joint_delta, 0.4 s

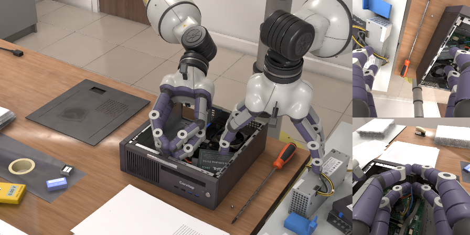R joints 75 -5 -91 57 19 -42 161, 1024 246 97, 82 35 -45, 39 -92 0, 0, tips 29 -8 235, 29 12 236, -29 14 236, -29 -12 236. L joints 84 27 -70 41 -101 104 -56, 905 468 129, -15 -6 -99, 35 -94 0, 202, tips 30 115 234, 29 -115 234, -29 -116 235, -29 115 235. Torso joints 590. Camera 1924 924 930, -67 -50 -55, -61 79 2

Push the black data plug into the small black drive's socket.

R491500515503491495490500t500513494i500480491m500479491r500522490 L500500500500500500500499t500500500i500500500m500500500r500500500
